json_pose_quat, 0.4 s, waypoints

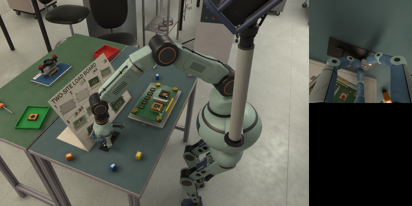R 492 293 16, 0 0 -100, 32 95 0, 20, tips 0 -6 132, 21 12 133, -21 11 132. Base. Camera 106 986 987, 15 -71 -68, -98 -21 1
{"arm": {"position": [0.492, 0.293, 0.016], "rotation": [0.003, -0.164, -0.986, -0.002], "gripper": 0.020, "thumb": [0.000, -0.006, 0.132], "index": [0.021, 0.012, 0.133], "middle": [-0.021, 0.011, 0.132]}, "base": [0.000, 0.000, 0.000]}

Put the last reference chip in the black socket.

{"arm": {"position": [0.492, 0.293, 0.020], "rotation": [0.000, -0.159, -0.987, -0.001], "gripper": 0.005, "thumb": [0.000, -0.005, 0.131], "index": [0.016, 0.009, 0.130], "middle": [-0.016, 0.009, 0.130]}}
